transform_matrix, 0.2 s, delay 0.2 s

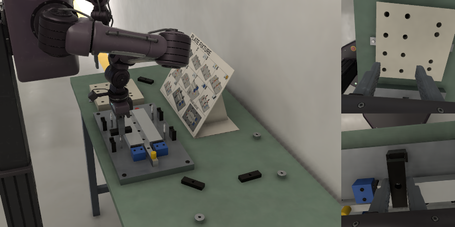R 260 -16 106, 0 0 -100, 0 100 0, 24. L 301 411 167, 0 0 -100, 100 0 0, 53. Base. Camera -27 -1352 963, 29 81 -50, 94 -33 0
right matrix: -1.000 0.002 0.001 0.260 0.002 1.000 0.001 -0.016 -0.001 0.001 -1.000 0.106; gripper: 0.024
left matrix: 0.002 1.000 0.003 0.301 1.000 -0.002 0.002 0.411 0.002 0.003 -1.000 0.167; gripper: 0.053
base: 0.000 0.000 0.000

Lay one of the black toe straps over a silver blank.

right matrix: -1.000 0.002 0.003 0.260 0.002 1.000 0.000 -0.016 -0.003 0.000 -1.000 0.076; gripper: 0.000
left matrix: 0.002 1.000 0.003 0.301 1.000 -0.002 0.003 0.411 0.003 0.003 -1.000 0.167
